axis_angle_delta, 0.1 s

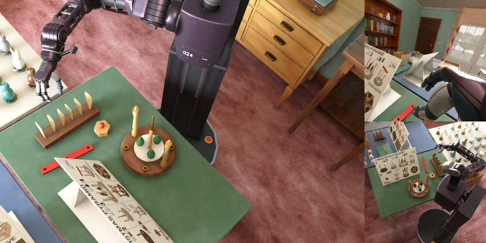R 396 -413 274, 36 40 -84, 92 -32 24, 40, tips 13 13 105, 20 66 106, 5 66 106, -9 34 56, -18 33 50. Base. Camera 942 53 1284, -51 -3 -86, -28 95 14

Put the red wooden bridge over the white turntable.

position: 0.4 0.4 -3.0; rotation: -0.40 -0.05 0.91 9.8; gripper: 4.0; thumb: 0.0 0.1 0.0; index: 0.0 -0.1 0.0; middle: 0.0 0.0 0.0; ring: 0.0 0.0 0.0; little: -0.1 0.0 0.0
base: 0.0 0.0 0.0
